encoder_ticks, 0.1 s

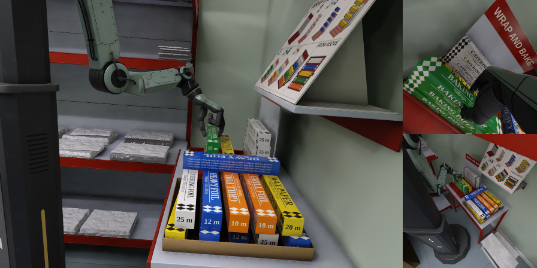R joints 0 5 91 -39 -79 50, 563 -127 923, -12 -18 -98, 62 -78 7, 24, tips 19 27 148, 19 87 149, 8 54 76, -14 51 68. Torso joints 827. Base. Camera -382 -790 1210, 77 59 -25, 62 -78 7
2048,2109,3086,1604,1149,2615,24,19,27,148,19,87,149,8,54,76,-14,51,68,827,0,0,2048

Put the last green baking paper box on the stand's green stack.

2048,2110,3083,1605,1151,2616,25,19,26,148,19,88,149,8,53,76,-14,51,68,827,0,0,2048
